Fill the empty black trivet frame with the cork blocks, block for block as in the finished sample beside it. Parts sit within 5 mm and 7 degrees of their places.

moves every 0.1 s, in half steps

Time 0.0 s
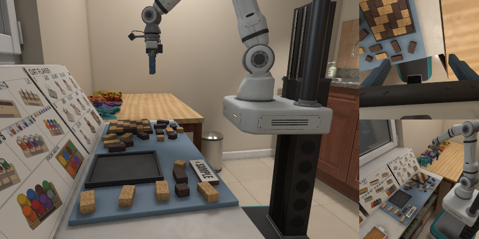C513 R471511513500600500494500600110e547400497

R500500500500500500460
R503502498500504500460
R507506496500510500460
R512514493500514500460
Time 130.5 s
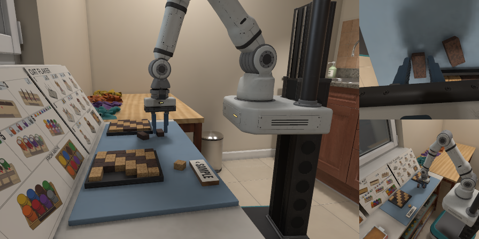C513 R483563461500600500403500474031e517418472

hold
hold
R502500499500500500469
hold
hold
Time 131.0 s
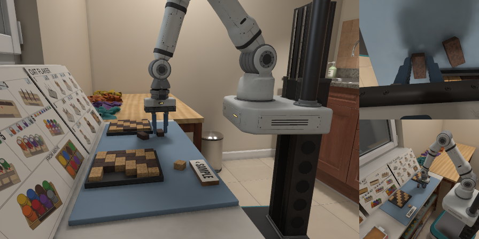C513 R483564461500600500403500474025e517419471

hold
R500494500
R500472500
R499452498500502500500
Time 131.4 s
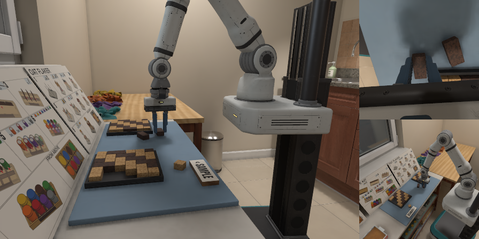C513 R483562461500600500403500474024e518417472

R498448485500514500500
R495462468500526500500
R489476446500534500500
R487484431500538500500
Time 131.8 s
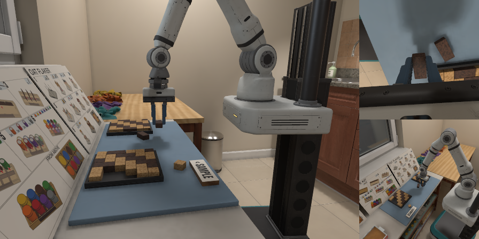C513 R482553455499600500401499489024e525413471

R485490420500540500500
R483496417500540500500
R483500417497542499500
R485502416497542499500
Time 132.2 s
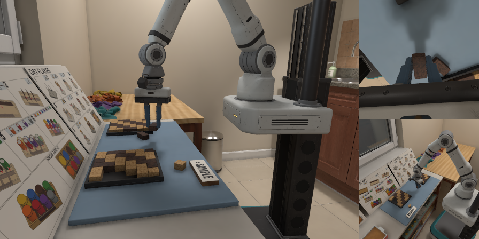C513 R478552438500600500402500518024e524416462

R485500416498540501500
R485500416500540500500
R482498415500540500500
R482500415500542500500
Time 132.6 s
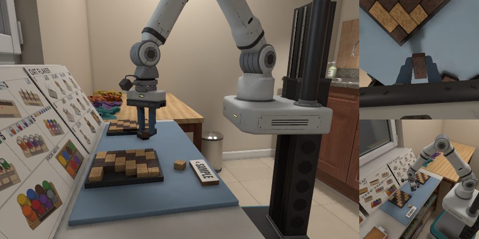C513 R475552421500600500411500545024e523420453

R485500416498542501500
R485500416498540501500
R485498416498540501500
R485498416500540500500
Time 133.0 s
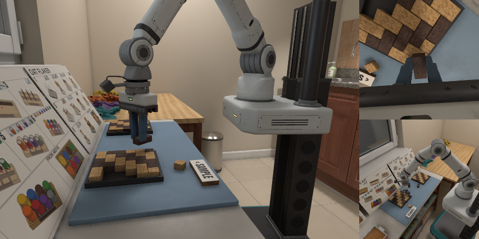C513 R472552404499600500427499569024e522426445

R485500416499540498500
R483500417499540498500
R483502417498542501500
R486502418498542501500
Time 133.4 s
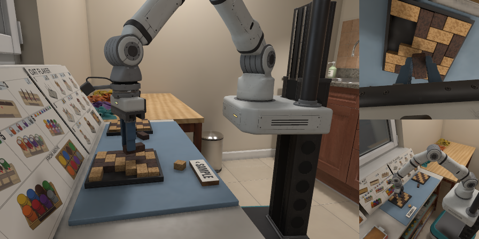C513 R468552387500600500450500587024e521434436

R488508428498540501500
R488512440500538500500
R492520458500532500500
R496522474498522501500
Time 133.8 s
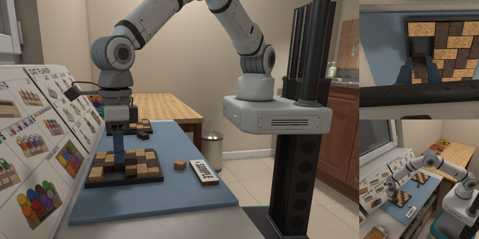C513 R466555374500600500475500597024e520443429

R498516489498512501500
hold
hold
hold
R501504502
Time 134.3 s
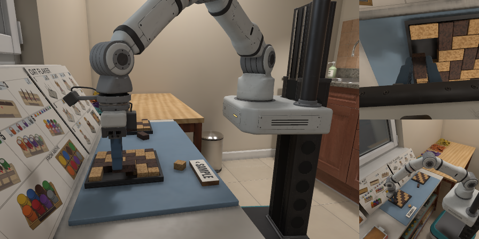C513 R466557373499600500480500598024e519445428

R502510503
R502520503
R501526502
R502522499
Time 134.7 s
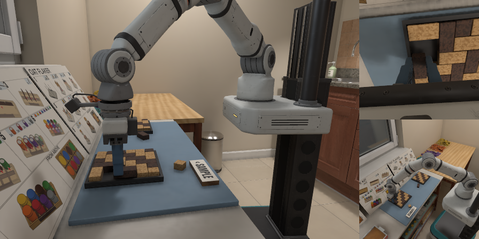C513 R466561373500600500480500598024e518446428

R502514499
hold
hold
hold
R500500500500500500510
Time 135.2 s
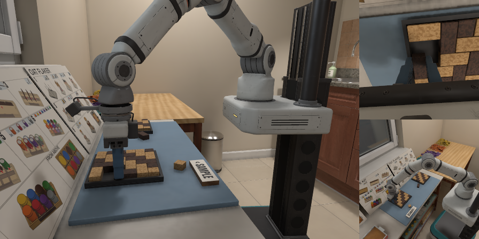C513 R466562373499600500480500598024e518447427

R500500500500500500507
hold
hold
R500496500
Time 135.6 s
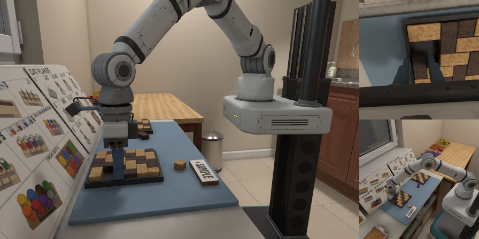C513 R466562373499600500480500598031e518447427

R500478500
R503460501500502500500
R514458508500510500500
R531472517500520500500
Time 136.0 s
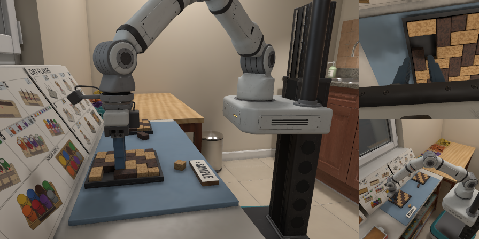C513 R468556374499600500485500599031e520443429

R553484527500530500500
R569488534500534500500
R577492540502534499500
R580496541502534499500
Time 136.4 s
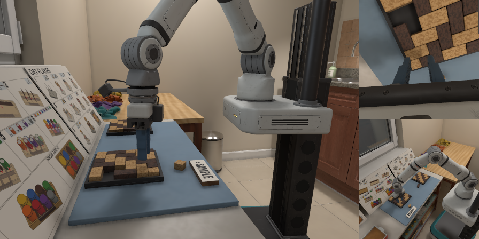C513 R482554381499600500508500600031e527433432

R580500541502534499500
R580502541500534500500
R571510537500534500500
R557516529500534500500
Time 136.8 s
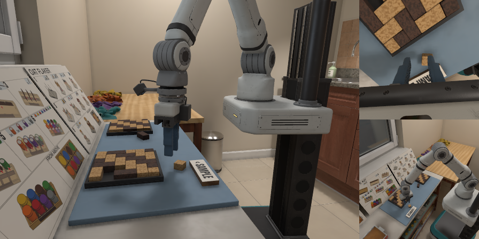C513 R497555389499600500532501595031e534425435

R539524519501526497500
R523528512501518497500
R511520507500510500500
R504508502
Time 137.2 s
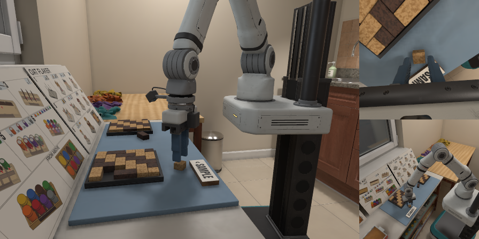C513 R501559391499600500543500590031e535425434

R500500500500500500500
hold
hold
R500510500
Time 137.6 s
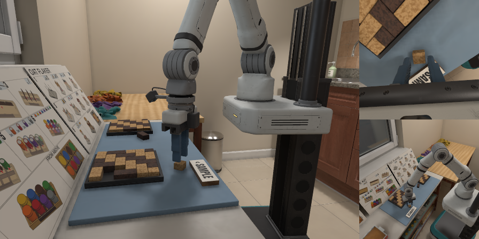C513 R501559391500600500543500590031e535425434

R500522500
R500524500500498500500
R499514498
R500506500
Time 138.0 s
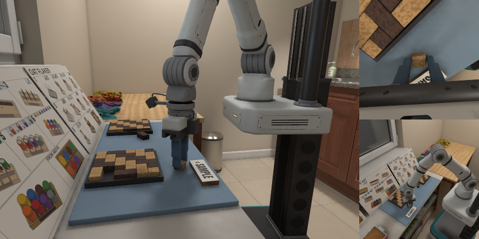C513 R501563391500600500542500591031e534427432

hold
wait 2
R500500500500500500469
hold
hold
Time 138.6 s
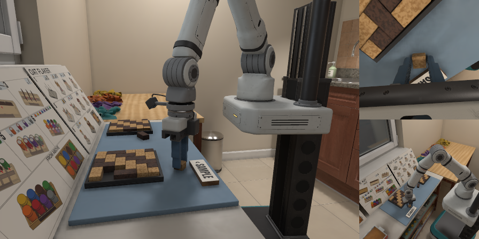C513 R501564391500600500542500591026e534428432

hold
hold
hold
R500494500
R500472500
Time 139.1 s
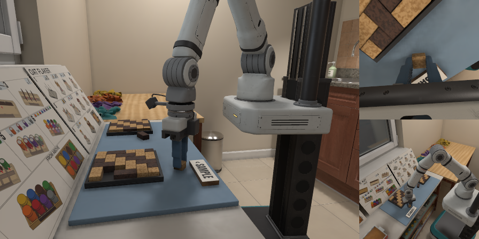C513 R501563391500600500542500591024e534428432

R497450499500498500500
R484448493500490500500
R465462484500480500500
R439476471500470500500
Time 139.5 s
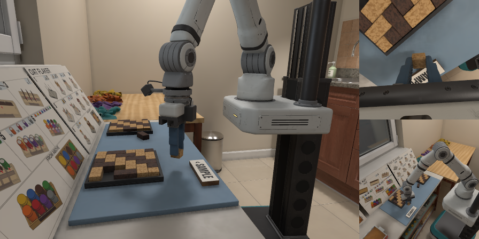C513 R498554389500600500535500594024e535424436

R420484463500466500500
R408492459500466500500
R407498457500466500500
R405500457498466501500
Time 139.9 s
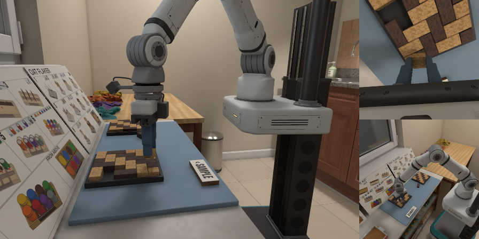C513 R480552381500600500512500599024e527432433

R407502457498466501500
R418508463498466501500
R433514470501468502500
R455520478501474502500
